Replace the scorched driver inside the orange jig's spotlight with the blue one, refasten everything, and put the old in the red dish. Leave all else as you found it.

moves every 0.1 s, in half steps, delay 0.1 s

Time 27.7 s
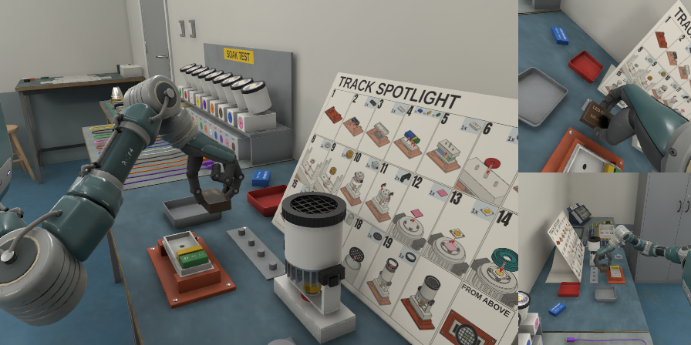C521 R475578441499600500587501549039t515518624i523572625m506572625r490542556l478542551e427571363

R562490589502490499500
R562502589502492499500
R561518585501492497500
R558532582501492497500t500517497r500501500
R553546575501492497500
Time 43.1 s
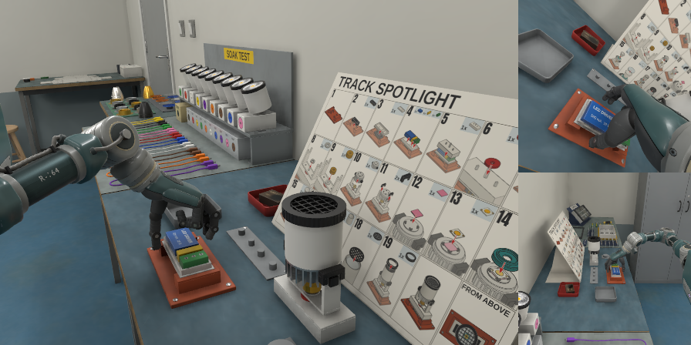C521 R459592421500600499590501544086t515496625i524598626m506597626r490541562l479540556e399551336

Rr500500502
Rr500500502
Rr500500502l500500502
hold
Rl501500501
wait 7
R498488501
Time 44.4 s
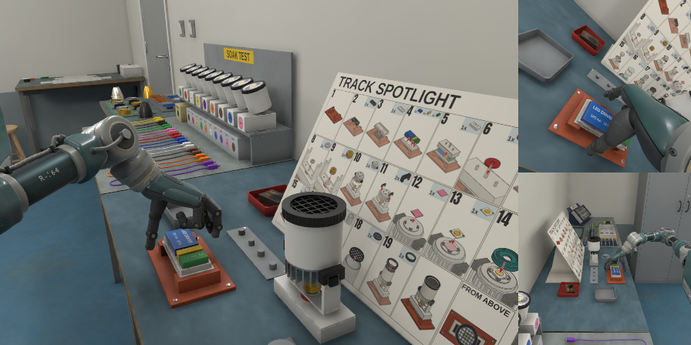C521 R459592421500600499590501544096t515488623i524605625m506606625r490541566l479539559e399551336

R500472500
R513452494
R531436481
R546430469
R557430461
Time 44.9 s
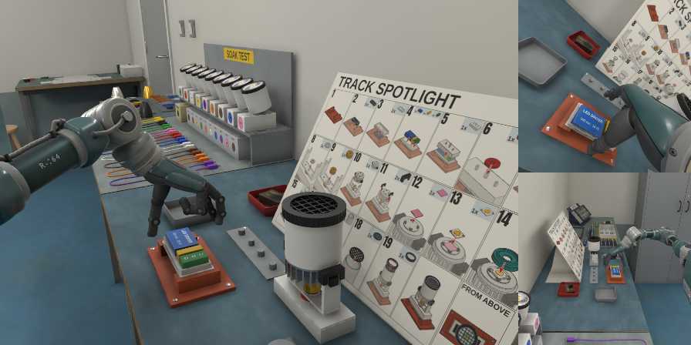C521 R463583418500600499590501544096t515488623i524605625m506606625r490541566l479539559e401550337

R562430460
R562430460
R562430460
R562430458
R563434457502500499500e529480524
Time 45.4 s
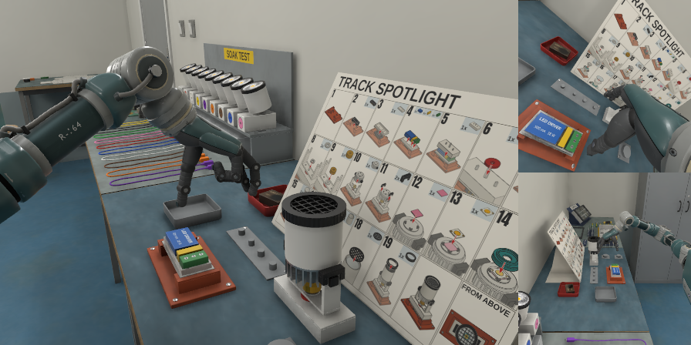C521 R480564407500600499590501544096t515488623i524605625m506606625r490541566l479539559e407548340

R565436456
R571448454
R578470450499500498500
R579492447
R574512451499500498500
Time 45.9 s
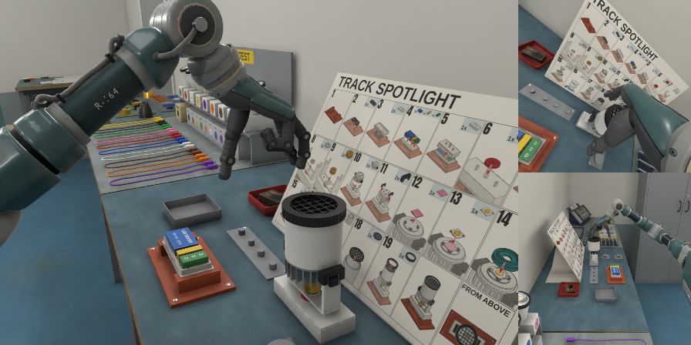C521 R500550395499600500590501544096t515488623i524605625m506606625r490541566l479539559e417543348

R558522461
R541522473499500498500
R522514484
R507504496
hold
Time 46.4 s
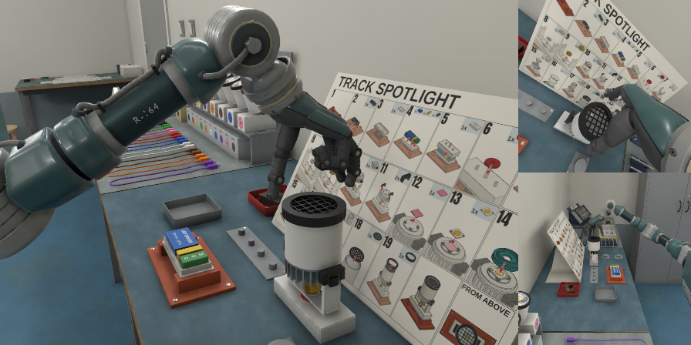C521 R514554385499600500590500544096t515488623i524605625m506606625r490541566l479539559e423543354

R498498501
hold
hold
Rr500499501
Ri499501500r500496510l500498504
Ri498501500m499500500r499505535l501498523
